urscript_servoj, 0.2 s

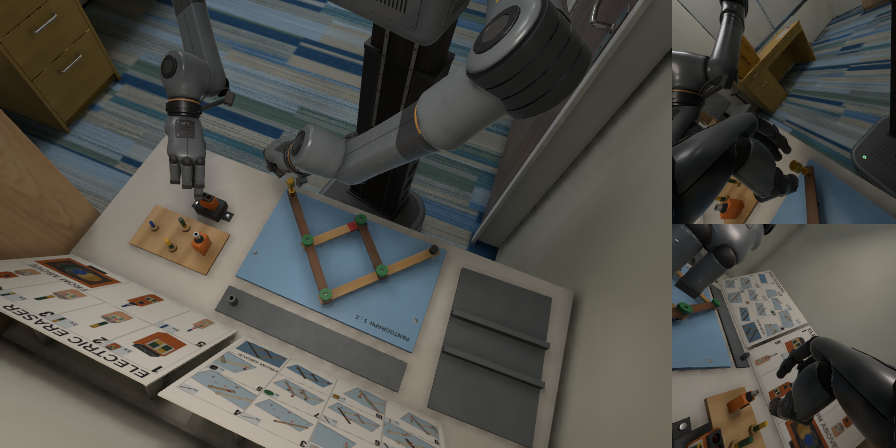R joints 13 62 -52 116 -3 -19 39, 530 -126 983, 46 11 -88, 57 73 39, 17, tips 17 24 124, 26 69 125, 6 44 75, -13 41 66. L joints 98 45 -135 116 13 8 54, 372 1 956, 0 0 -100, 21 98 0, 30, tips 16 -24 123, 26 -70 125, 6 -70 124, -13 -40 66. Torso joints 795. Base. Camera 748 364 1696, -40 -26 -88, -58 81 3
servoj([0.2299, 1.0791, -0.9104, 2.0301, -0.0587, -0.3282, 0.6824]) # right
rq_move(211) # right
set_thumb([0.017, 0.024, 0.124]) # right
set_index([0.026, 0.069, 0.125]) # right
set_middle([0.006, 0.044, 0.075]) # right
set_ring([-0.013, 0.041, 0.066]) # right
servoj([1.7111, 0.7906, -2.3617, 2.0307, 0.2289, 0.1384, 0.9361]) # left
rq_move(176) # left
set_thumb([0.016, -0.024, 0.123]) # left
set_index([0.026, -0.070, 0.125]) # left
set_middle([0.006, -0.070, 0.124]) # left
set_ring([-0.013, -0.040, 0.066]) # left
set_torso([0.795])
set_base([0.000, 0.000, 0.0000])

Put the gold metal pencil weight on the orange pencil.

servoj([0.2287, 1.0792, -0.9097, 2.0317, -0.0600, -0.3292, 0.6826]) # right
rq_move(212) # right
set_thumb([0.017, 0.023, 0.124]) # right
set_index([0.025, 0.070, 0.125]) # right
set_ring([-0.013, 0.041, 0.067]) # right
servoj([1.7651, 0.8350, -2.3807, 2.0810, 0.2338, 0.1383, 0.9575]) # left
rq_move(150) # left
set_thumb([0.016, -0.019, 0.123]) # left
set_index([0.026, -0.075, 0.125]) # left
set_middle([0.006, -0.075, 0.124]) # left
set_ring([-0.013, -0.041, 0.066]) # left
set_base([0.000, 0.000, 0.0001])
